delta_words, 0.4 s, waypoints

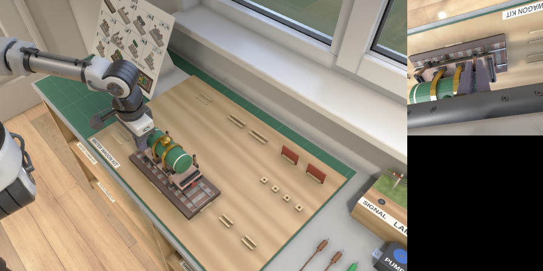R -199 678 566, 0 100 0, -67 0 74, 5. Base. Camera 817, -4 75 66, 100 5 0

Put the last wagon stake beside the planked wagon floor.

R down 5 close 5
